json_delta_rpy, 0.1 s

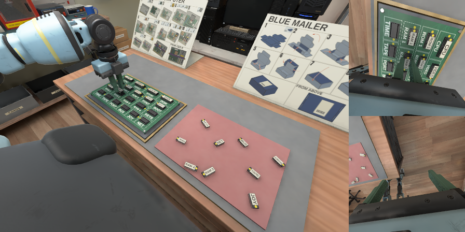R 436 -317 283, 0 0 -100, 0 -100 0, 110. L 430 534 59, 0 0 -100, 100 0 0, 15. Base. Head 39 46. Camera 189 51 412, 53 44 -73, 63 -77 0

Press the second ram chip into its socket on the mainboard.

{"left": {"position": {"x": 0.2, "y": 0.1, "z": -0.5}, "grip": 0.07}}
